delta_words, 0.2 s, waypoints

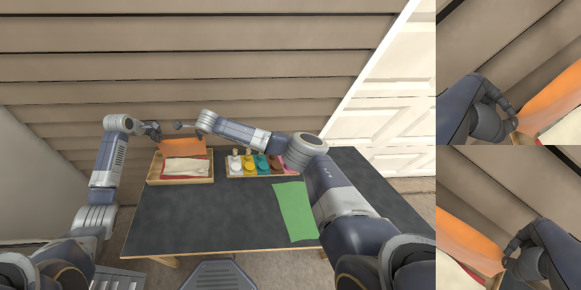R -86 488 515, -10 99 7, -14 -9 99, 0, tips 14 48 123, 16 61 124, 7 45 63, -10 43 56, -22 42 51. L -287 495 516, 9 99 8, -7 8 -99, 0, tips 15 -38 123, 17 -52 124, 7 -45 62, -10 -43 56, -22 -42 51. Base. Camera 671, 0 72 70, 100 0 0

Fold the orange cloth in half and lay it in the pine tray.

R right 0t503510496i500491497m500500500r500500500l501499501 L right 0t501488496i502510495r500500500l501500500 B500500500
